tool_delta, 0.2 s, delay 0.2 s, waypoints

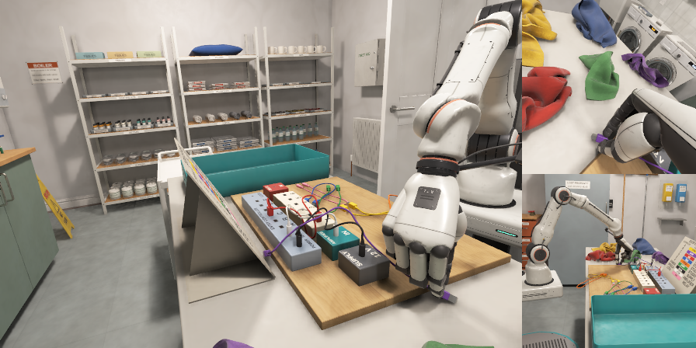R 297 353 430, 18 98 9, -70 20 -69, 2, tips 21 47 179, 23 80 179, 8 62 106, -14 57 94, -30 55 85. Base. Camera 388, -2 29 96, 100 6 0

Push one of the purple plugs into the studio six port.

R499500504499500500498t502520494i502486496m501500494r500500496l501501495 B500500500
